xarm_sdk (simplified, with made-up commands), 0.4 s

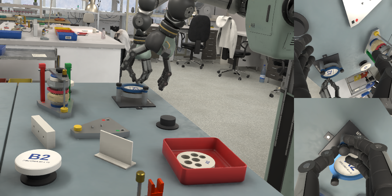R 581 -104 945, 0 -1 -100, -85 53 -1, 16, tips 0 -16 144, 23 9 145, 0 18 147, -23 10 145. L 603 232 1035, 37 -22 -91, 93 2 37, 112, tips 0 66 145, 23 -64 147, 0 -64 147, -23 -64 146. Base. Camera 737 1217 1241, -14 -95 -27, -99 13 8
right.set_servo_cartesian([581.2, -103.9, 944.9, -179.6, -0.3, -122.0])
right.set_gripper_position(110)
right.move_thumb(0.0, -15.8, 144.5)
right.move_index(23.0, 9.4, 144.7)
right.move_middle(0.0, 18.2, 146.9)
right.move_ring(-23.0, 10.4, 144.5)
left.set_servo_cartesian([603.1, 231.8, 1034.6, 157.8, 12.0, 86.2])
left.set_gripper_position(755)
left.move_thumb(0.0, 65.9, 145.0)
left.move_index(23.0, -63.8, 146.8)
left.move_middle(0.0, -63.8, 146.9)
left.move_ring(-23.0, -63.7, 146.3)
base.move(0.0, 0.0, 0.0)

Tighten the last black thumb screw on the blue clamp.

right.set_servo_cartesian([579.9, -103.3, 944.8, -179.6, -0.1, -174.1])
right.set_gripper_position(7)
right.move_thumb(0.0, -8.3, 141.5)
right.move_index(23.0, 10.7, 144.9)
right.move_middle(0.0, 10.7, 144.4)
right.move_ring(-23.0, 11.7, 145.2)
left.set_servo_cartesian([602.8, 231.8, 1035.0, 157.7, 12.0, 86.2])
left.set_gripper_position(756)
left.move_thumb(0.0, 65.8, 145.0)
left.move_index(23.0, -64.2, 146.8)
left.move_middle(0.0, -64.6, 146.8)
left.move_ring(-23.0, -63.8, 146.3)
base.move(0.0, 0.1, 0.0)
